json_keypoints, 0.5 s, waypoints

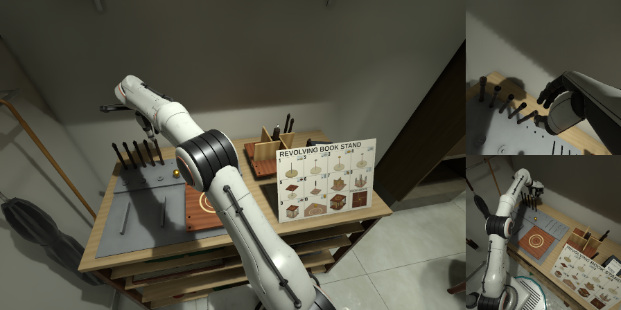R 805 357 1035, 1 0 -100, 100 0 1, 28, tips 21 42 177, 34 91 178, 9 91 178, -14 57 94, -30 55 85. Base. Camera 24 142 1567, 72 -14 -67, -19 -98 0
{"arm": {"points": [803.9, 357.2, 1155.0, 780.8, 356.5, 1034.8, 828.8, 356.7, 1035.2], "thumb": [21.3, 41.9, 176.5], "index": [34.1, 91.4, 178.1], "middle": [8.6, 91.1, 177.8], "ring": [-14.1, 56.7, 93.9], "little": [-30.0, 55.3, 84.6]}, "base": [0.0, 0.0, 0.000]}

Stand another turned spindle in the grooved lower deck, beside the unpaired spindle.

{"arm": {"points": [803.8, 356.6, 1126.1, 780.6, 356.0, 1006.0, 828.6, 356.2, 1006.3], "thumb": [21.5, 41.9, 176.5], "index": [34.1, 91.5, 178.1], "middle": [8.5, 91.2, 177.8], "ring": [-14.2, 56.7, 93.8], "little": [-29.6, 55.2, 84.6]}, "base": [-0.2, 0.0, 0.000]}
